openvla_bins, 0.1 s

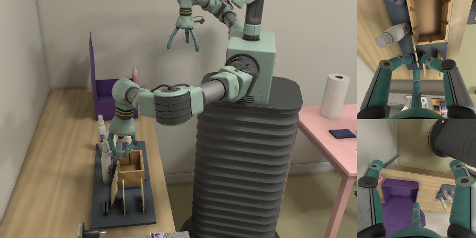R 30 -367 1791, -2 88 48, -20 46 -86, 142, tips 0 -82 147, 71 41 147, -71 41 147. L -207 124 1281, -16 90 41, 86 -8 51, 24, tips 0 20 147, 17 -10 147, -17 -10 147. Base. Camera 905, 3 -88 -48

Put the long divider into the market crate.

128 128 128 128 128 128 255 128 128 128 128 128 128 128 128 128 127 137 128 126 138 139 42 128 128 128 128 128 128 128 128 128 128 128 128
